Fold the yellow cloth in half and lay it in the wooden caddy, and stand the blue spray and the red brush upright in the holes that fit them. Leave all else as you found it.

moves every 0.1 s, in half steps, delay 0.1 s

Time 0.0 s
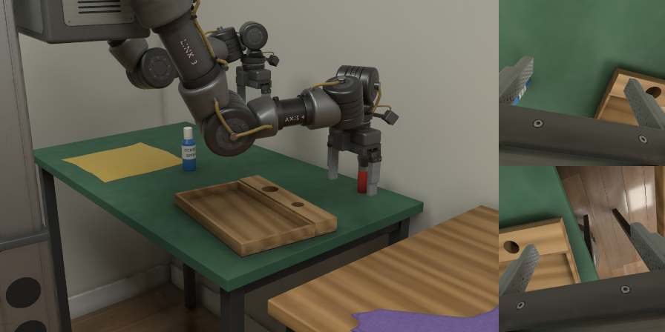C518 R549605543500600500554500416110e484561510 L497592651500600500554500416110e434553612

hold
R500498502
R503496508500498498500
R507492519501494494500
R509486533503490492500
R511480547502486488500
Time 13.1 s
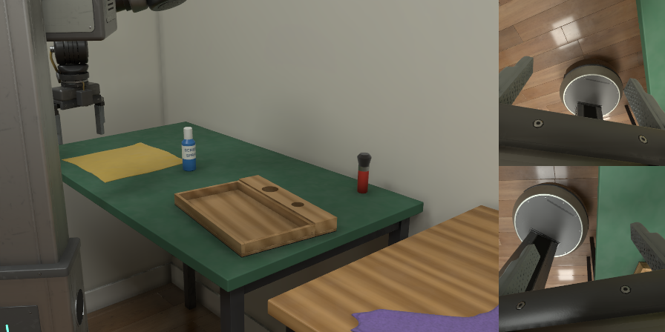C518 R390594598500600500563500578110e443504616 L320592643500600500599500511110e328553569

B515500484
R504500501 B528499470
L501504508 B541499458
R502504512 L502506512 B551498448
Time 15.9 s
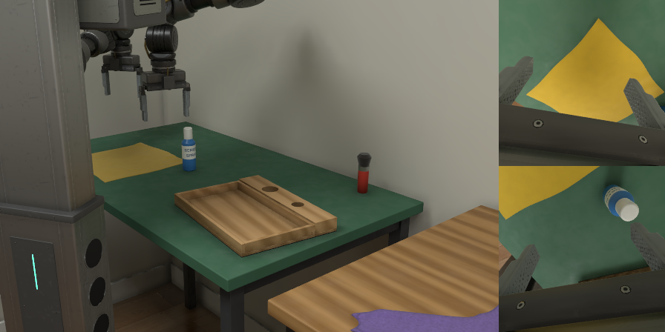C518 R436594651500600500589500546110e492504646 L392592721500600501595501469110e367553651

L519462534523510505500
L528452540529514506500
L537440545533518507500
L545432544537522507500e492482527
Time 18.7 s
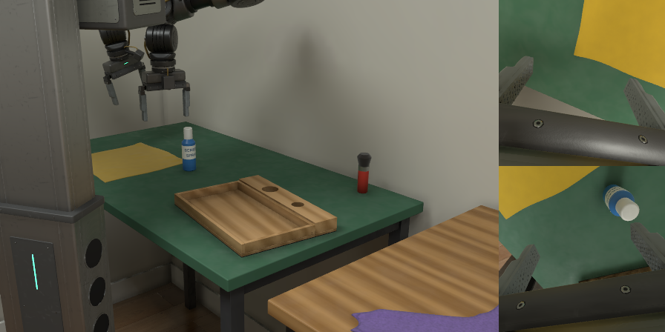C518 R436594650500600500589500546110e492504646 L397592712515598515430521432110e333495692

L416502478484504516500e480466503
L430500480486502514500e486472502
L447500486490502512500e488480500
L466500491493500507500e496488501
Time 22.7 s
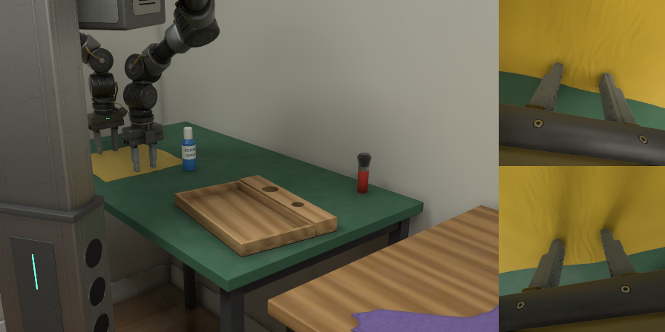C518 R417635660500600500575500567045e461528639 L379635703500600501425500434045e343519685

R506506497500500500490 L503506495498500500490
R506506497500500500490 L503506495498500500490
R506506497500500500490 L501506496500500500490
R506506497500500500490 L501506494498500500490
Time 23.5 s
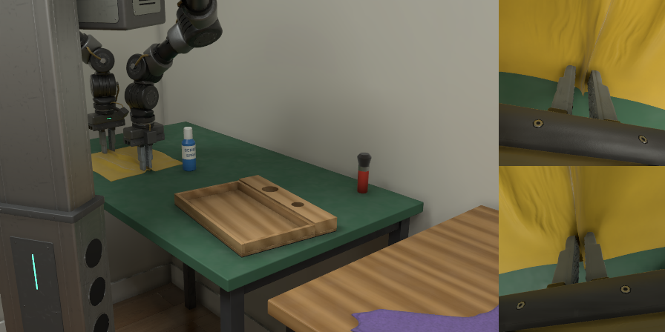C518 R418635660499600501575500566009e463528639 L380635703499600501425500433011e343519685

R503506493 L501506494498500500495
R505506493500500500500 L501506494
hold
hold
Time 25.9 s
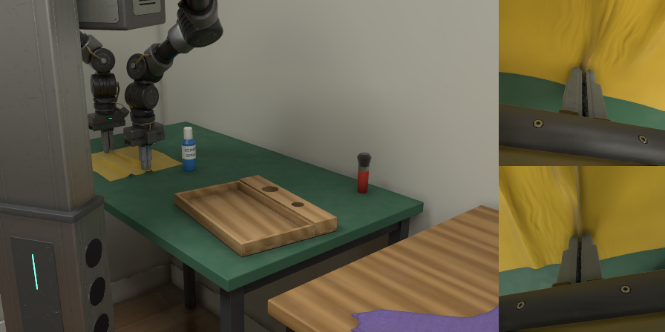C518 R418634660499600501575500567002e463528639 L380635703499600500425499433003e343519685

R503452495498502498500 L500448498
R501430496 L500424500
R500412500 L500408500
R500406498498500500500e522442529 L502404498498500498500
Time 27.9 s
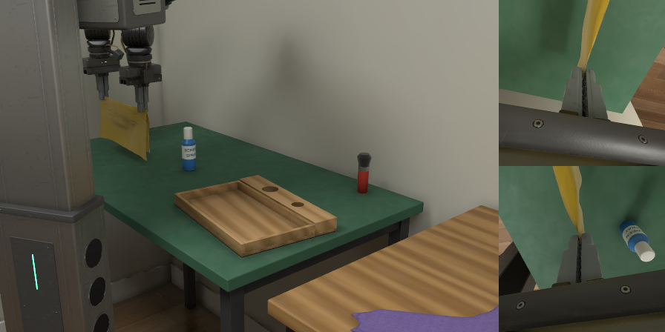C518 R418591659500600499575501566002e473497651 L380591702501600499425500434003e329489693

R501498496 L503496495 B478501449
B472502434
L507494493 B468502426
R505498495 L506498497 B467503425
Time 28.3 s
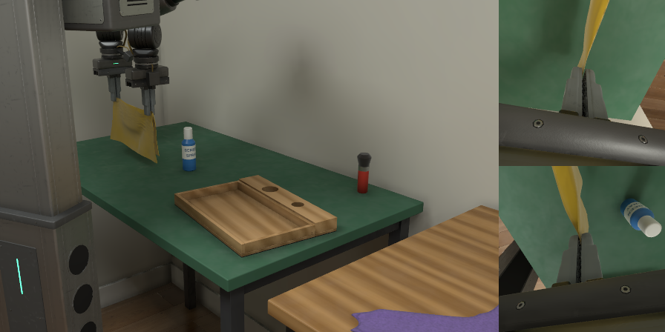C518 R426591649500600499582501557002e480497634 L393591696501600499418500443003e342489692

L500500500 B469503428
B472502437
B478502451
R497502505 L496502503 B486501467
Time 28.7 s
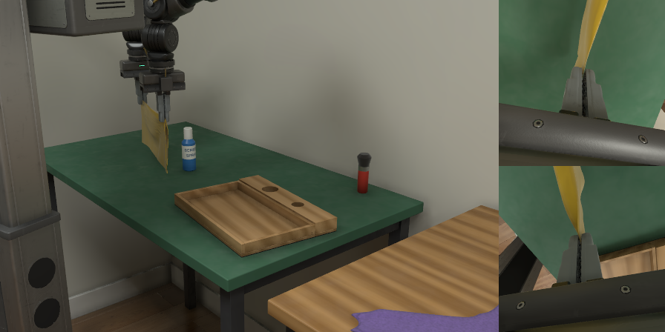C518 R438591628499600500592501540002e488497604 L415590681500600499408500460003e364489688

R499502504 L498502502 B494501485
R499502504498500500500 L499502504
hold
hold
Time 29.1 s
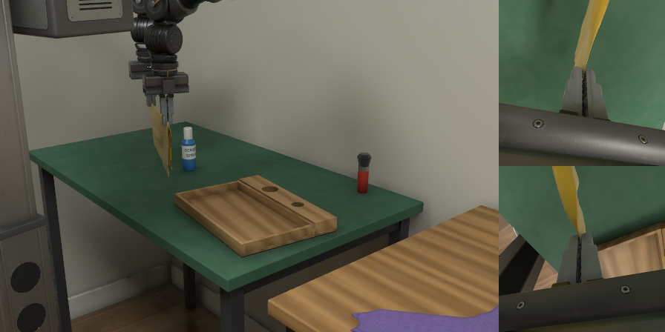C518 R441591622499600500594501534002e489497595 L421591676500600499406500466003e371489687

hold
hold
hold
hold
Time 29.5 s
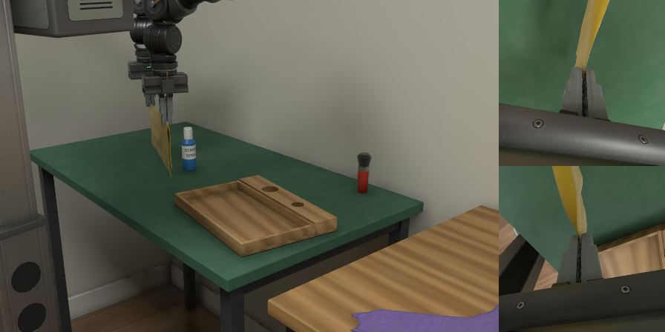C518 R440591623500600499594501534002e488497596 L421591677500600499406500466003e370489687

hold
hold
L498500500
L500498498 B500500500
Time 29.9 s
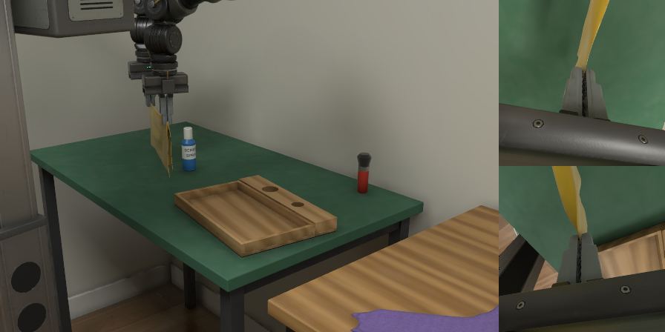C518 R440591623499600499594501534002e488497596 L421591677500600499406500466003e370489687

hold
hold
hold
hold
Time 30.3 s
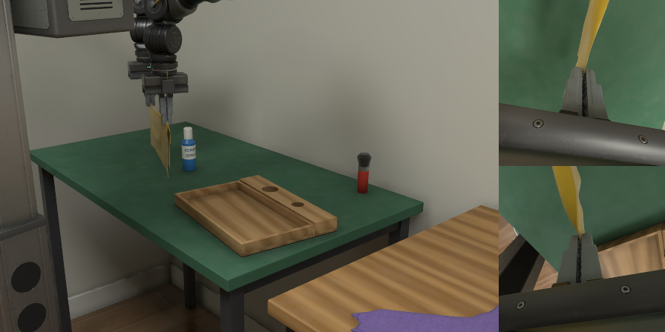C518 R440591623499600499594501534002e488497596 L421591677500600499406500466003e370489687

hold
hold
hold
hold
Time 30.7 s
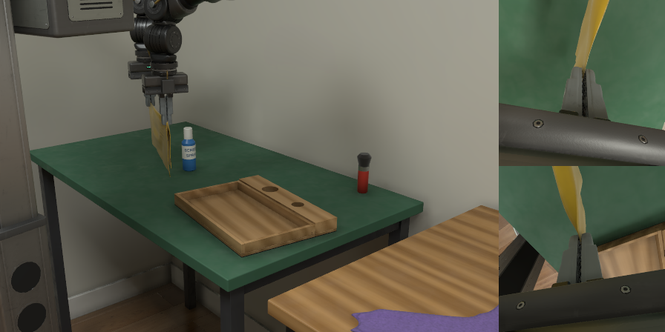C518 R440591623499600499594501534002e488497596 L421591677500600499406500466003e370489687

hold
hold
hold
hold
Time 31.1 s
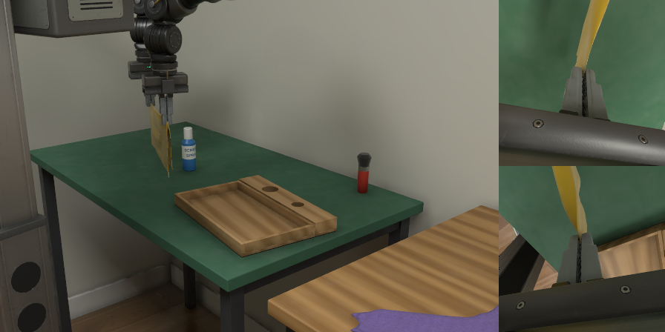C518 R440591623499600499594501534002e488497596 L421591677500600499406500466003e370489687

hold
hold
R502500498 L502500498
R506500489502500498500 L506500487500500498500
R516500473501498496500 L514500472501498496500
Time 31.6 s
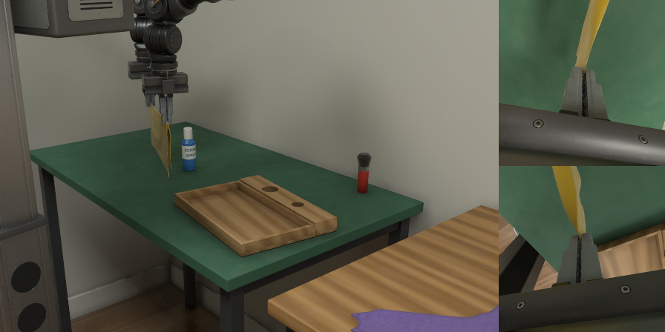C518 R441591623500600499594501534002e489497596 L421591677500600499406500466003e370489687

R531498451503496493500e529480490 L527500448503496493500
R546498430505496491500e540472484 L538500428505496491500
R554498417504496489500e545476479 L546498412506496489500
R558500411504496489500e547492473 L549500408506496489500
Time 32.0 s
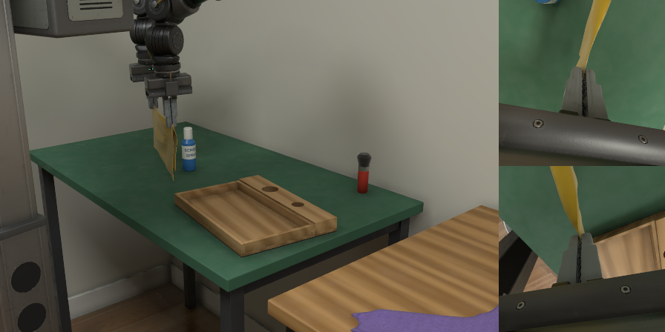C518 R446591615504600501593496536002e493494594 L425591668504600501407504464003e373490686

R560500414504494487500e543496473 L551500408504494489500
R563500418504494487500e538500472 L554500411504494489500
R570500427504494487500e542496470 L559500421504494487500
R579500430506496487500 L568502425506494487500
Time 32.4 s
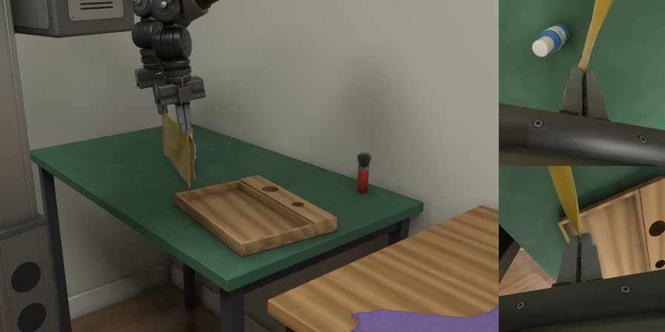C518 R457591598511599505591487539002e502493588 L435591650512599505409513461003e385494681

R586500437506494487500 L575500434506494487500
R588500440506494487500 L579500436506496487500
R591500444506494487500 L580500438506496487500
R589500444506496487500 L580500438506494487500e576506438
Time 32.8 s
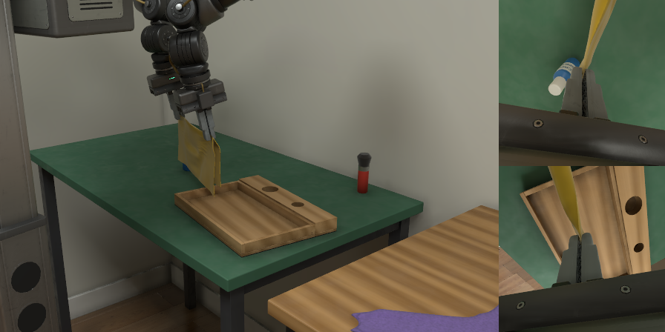C518 R476591584520597511588477542002e516493577 L451591635521597510412523458003e403499669

R589500444506496487500 L578498440506494487500e571508435
R589500442506494487500 L580498438508494487500e571506431
R591500442506494487500 L578500438506494487500
R591500442506494487500 L580498438506494487500
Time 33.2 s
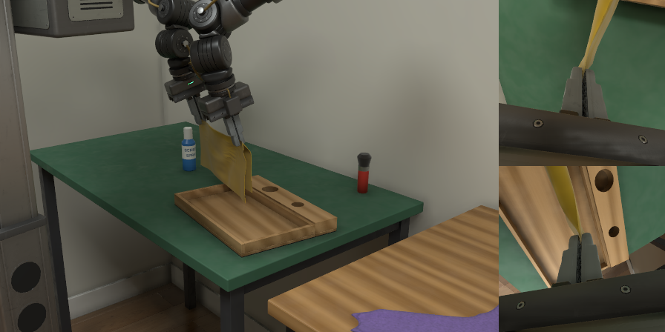C518 R491591574527595515585469544002e525493565 L465591625527595515416531456003e413500660

R591500442506494487500 L580498438506494487500
R587500445508494487500e558514320 L580498438508496487500
R583500447508494489500e543524283 L574500441506496487500
R579500448506496489500e522522280 L568498443506496489500
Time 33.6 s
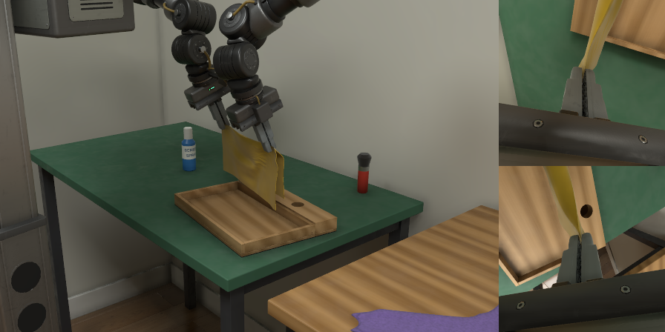C518 R509591564534592520580460545002e537494537 L481591613535592520420540455003e424502645

R563498458504496489500 L552498456505496491500e525516440
R543496475 L536496472503498493500e512520460
R517498491501498496500 L515500490501498496500e502518484
R505498503502498498500 Le499508494
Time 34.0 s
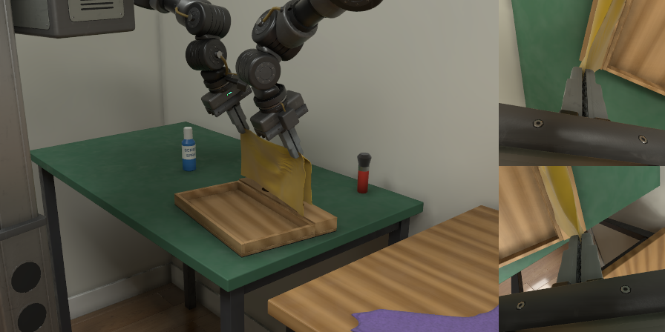C518 R522591554539589524576454546002e540496504 L492591603539589524424546454003e430505632

R499498504
hold
hold
hold
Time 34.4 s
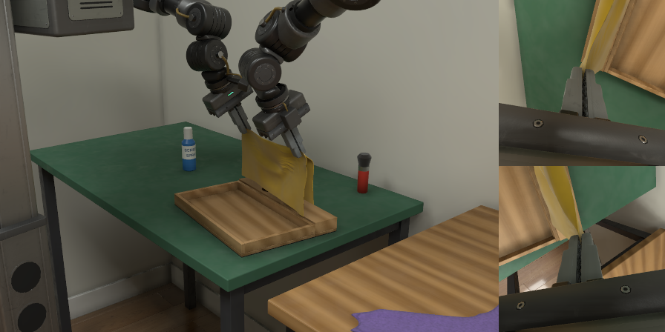C518 R522591555540588525575453546002e539496501 L492591604540588525425547454003e430506632

L500500502
hold
hold
hold
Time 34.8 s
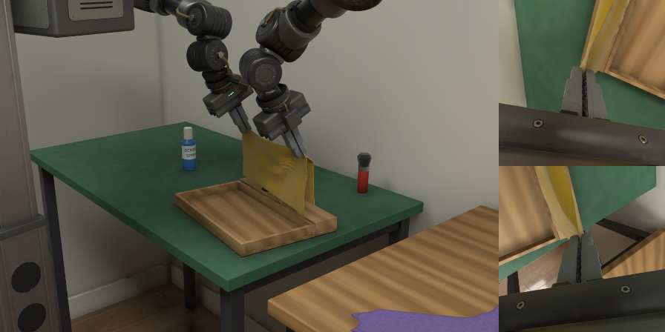C518 R523591555540588525575453546002e539496501 L493591603540588525425547454003e430506632

hold
R500506498 L500506498
R500514498 L500514498
R500528498 L497528496e493528495
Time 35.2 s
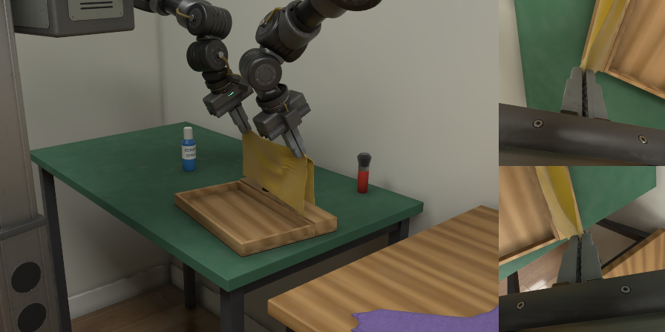C518 R523591555540588525575453546002e539496500 L493591603540588525425547454003e430506632

R497538496 L497538496e487542494
R495546493500500502500 L495546493e481554493
R490544489498500502500 L491546491498500502500e480552491
R478544485497500507500 L477546483497500505500
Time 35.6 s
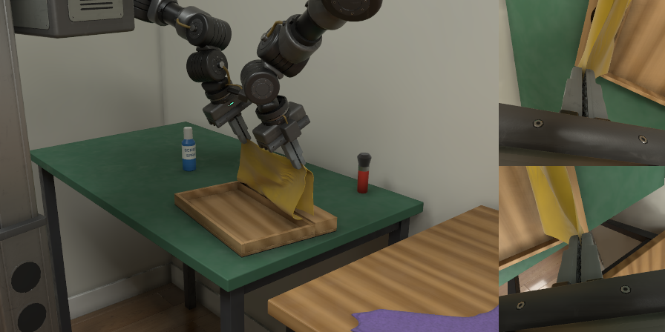C518 R522598554540588524575453546002e538501498 L492598602540588525425547454003e428513630

R465542481495500509500 L467544479495500507500
R458540476495500509500 L458540476493500509500
R455540472493500509500 L455540472494500511500
R453540471494500511500 L453540471494500511500
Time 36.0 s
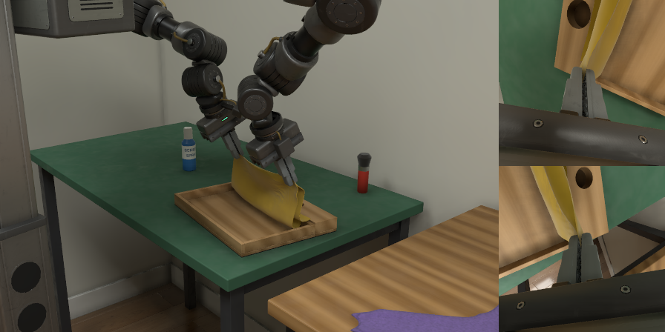C518 R517607550536591522578458547002e537506498 L487607599536591522423542453003e425521629

R453540473494500513500 L453540471494500511500
R453540473494500511500 L453540473494500511500
R453540473494500511500e492524511 L453540473494500511500
R452538473494500511500 L454540474494500511500
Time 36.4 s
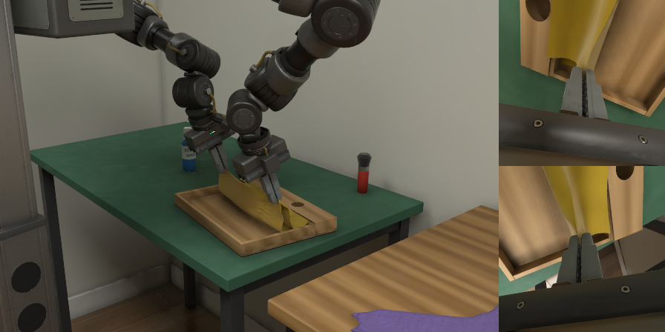C518 R508615545529594518581466549002e535511498 L478615593529594518420534451003e422527627

R453536473494500511500 L456538474494500511500
R460534476493500509500 L460534478493500509500
R467530479495500509500 L465528479493500509500
R471524482495500509500 L471524482495500507500
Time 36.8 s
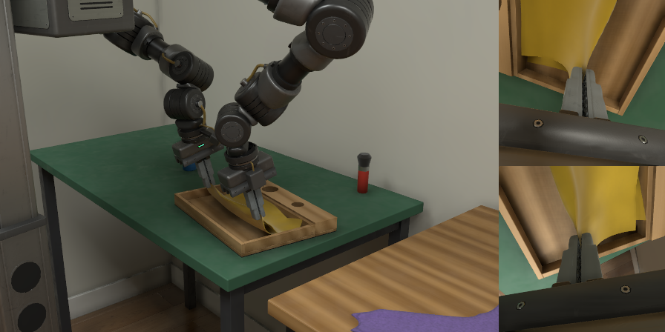C518 R498623539522597513583475550002e532517500 L468623587522597513417525450003e418533625

R476520485 L478520485497500507500
R482514490499500504500 L484514490
R489510494498500502500 L489508494498500502500
L493504497
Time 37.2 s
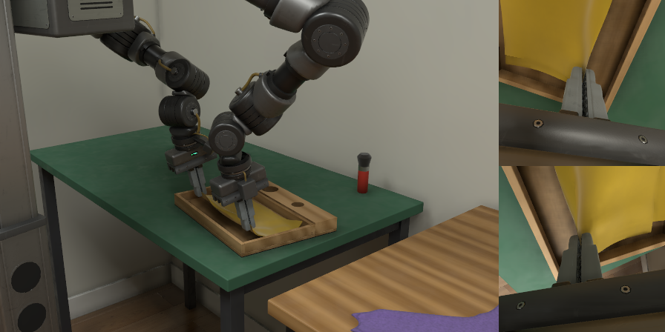C518 R494626536518598511584479550002e531520500 L465626585518598511417521449003e417534623

R498500500
hold
hold
hold
R500500500500500500516 L500500498500500500515
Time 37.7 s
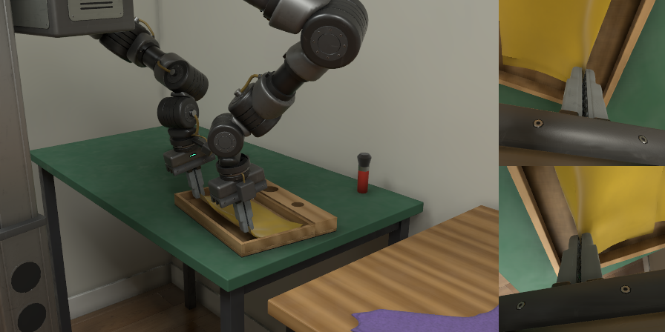C518 R494627536518598511584479551002e531520501 L464627585518598511417521449003e417535624

hold
hold
hold
hold
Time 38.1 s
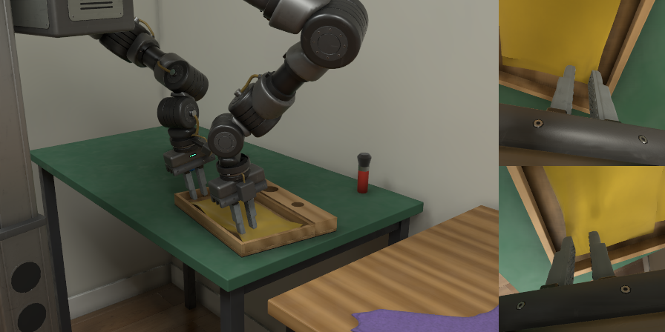C518 R494627536518598511584479551018e531520501 L464627584518598511417521449018e417535623

hold
R498494498500500500503 L498494500500500500503
R498486498 L498486500
R495470497500500500506 L496472499500500500509
R492452497 L491452495e510482513
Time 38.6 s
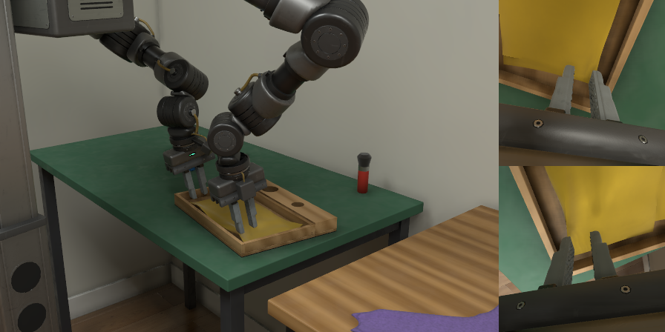C518 R494626536518598511584479551021e531519500 L464626584518598511417521449021e417535624

R488436498500500500505 L487434496e515474516
R486422502 L486420500500498500500e519464519
R483424519502502502504 L476422516498494500500e517454534
R476438546505502505500 L463436538498488502500e512446553
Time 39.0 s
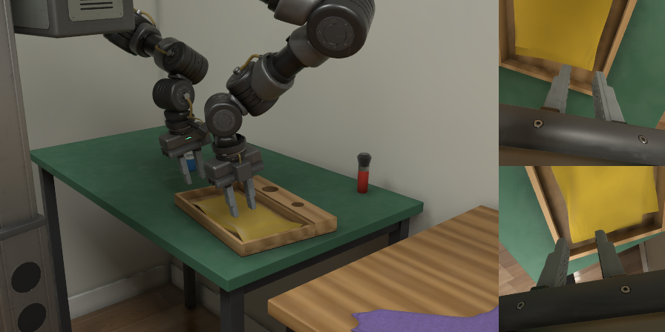C518 R491614535517598511584479550032e534514500 L462614584518598511417521449027e419530627

R473460575505504507504 L447458562496480503500e501440573
R468478598505506509500 L433476579494474503500e489436587
R464488610507508509504 L426484590492472503500e480428596
R462492613507508509500 L424488590492472503500e474424595
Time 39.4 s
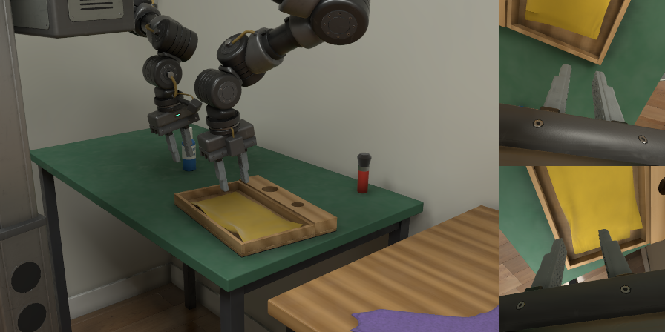C518 R486605548513598515586481548040e535511521 L453604593517598510423520439027e420519640

R462492611509506509504 L424488588492472503497e461434591
R462490611510506511500 L424486588492470503500e440456590
R460490609510506511504 L426488588492470501496e420476591
R460490611510506511500 L426488590492470501500
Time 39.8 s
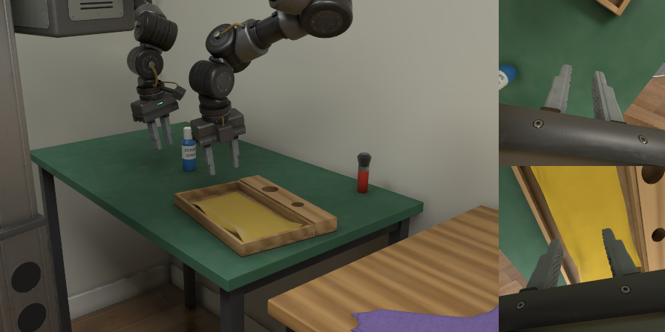C518 R479603570508598520589484542048e531511541 L438602611513599508436515425024e412507658

R462490613510506511504 L426488590492472501500
R462490611512508510500 L428486589492472503500
R462490611512508510504 L428486587492472501500
R461490609512508510500 L428488585492472501497e380474562
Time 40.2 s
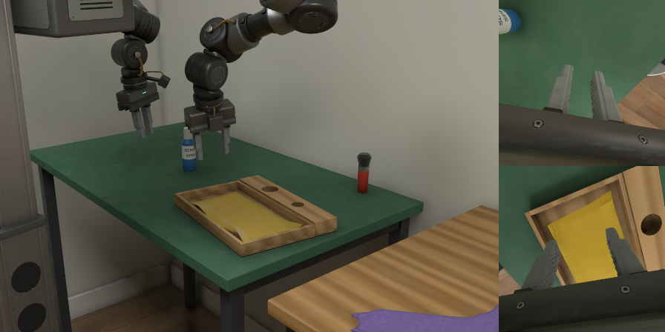C518 R472602592502597526592488537056e526511554 L424599628511599505452510413023e393503674

R462490611510506511505 L426488586494472501500
R462490611510506511500e467500549 L428488587494472501500
R464490610510506511503e463500550 L428488587492472501500
R464488610512506510500e461502548 L428486587492472501500
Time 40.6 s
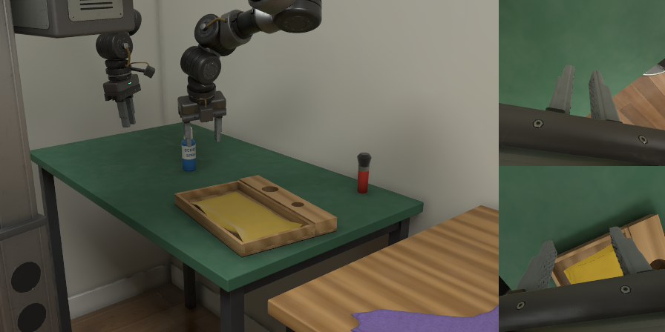C518 R464600613496595532594493532065e519512564 L409597645510599503470506405020e368498685

R463490609512508510503e458506547 L435486580494474501500
R463490609512508510500e456506545 L442488569494476503500
R468498598509506509500 L459492551496484503500
R474508585507504507500 L476496530498490500500
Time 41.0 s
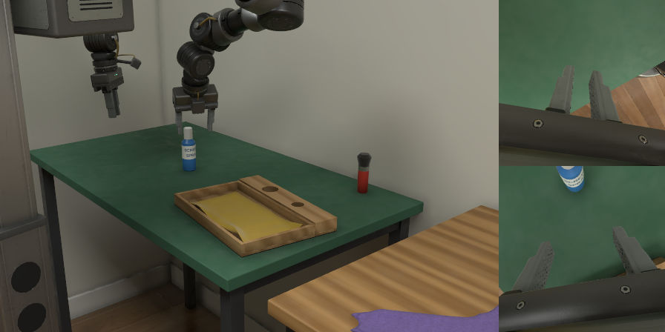C518 R457598635491592539596497527071e511512574 L396594661509600500487501401020e346493689

R481518561505502505500 L492498511
R489522536 L498500502
R496518515
hold
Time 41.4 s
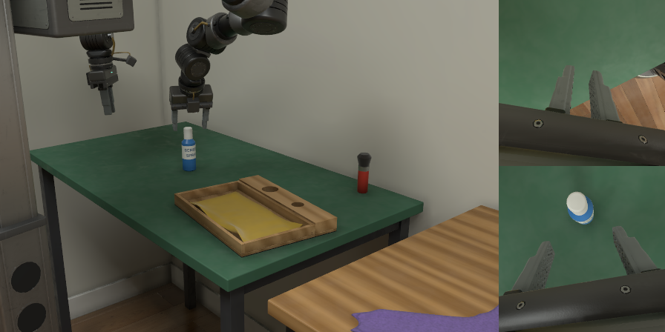C518 R452601649489590542597500525071e503515579 L393594665509600499492500400020e340492689

hold
hold
hold
R499512506500500500496
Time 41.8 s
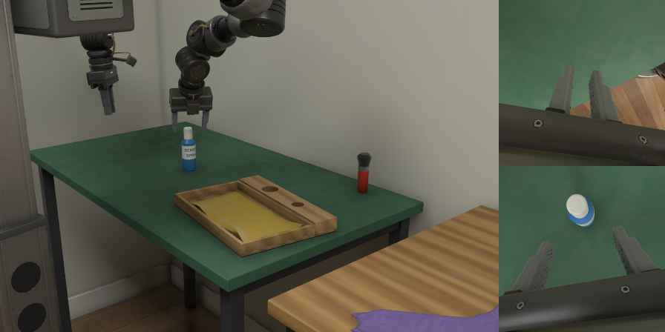C518 R452602649489590542597500525071e502516579 L393594665509600499492500400020e340492689

R498524514500500500491
R494542525
R493556533500500500488e456526517
R491564538e444530520
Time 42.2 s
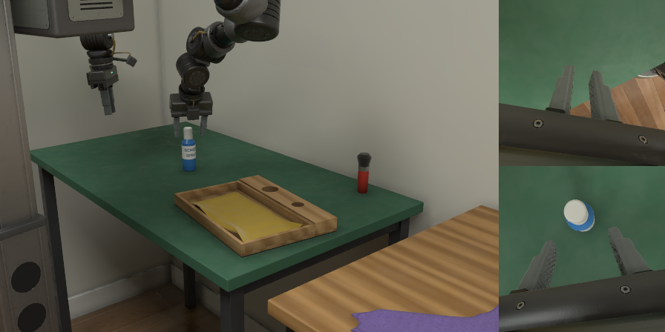C518 R451607653489590542597500526057e499518580 L393594665509600499492500400020e340492689

R491562538502500500496e442530519
R493552533
R494542525
R496526517
